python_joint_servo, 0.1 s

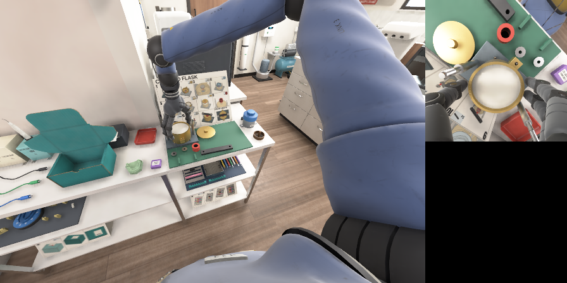R joints 118 20 -117 105 -67 20 44, 733 -19 86, 0 0 -100, -64 77 0, 119, tips 0 -72 177, 15 69 178, -15 70 178. Torso joints 600. Camera 135 -26 558, 68 -20 -71, -28 -96 0
arm.servo_j([2.055, 0.341, -2.036, 1.834, -1.175, 0.356, 0.761])
arm.gripper.move(0.119)
arm.move_thumb(0.000, -0.072, 0.177)
arm.move_index(0.015, 0.069, 0.178)
arm.move_middle(-0.015, 0.070, 0.178)
torso.move(0.600)

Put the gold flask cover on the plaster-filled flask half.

arm.servo_j([2.061, 0.342, -2.031, 1.835, -1.180, 0.362, 0.761])
arm.move_index(0.015, 0.070, 0.178)
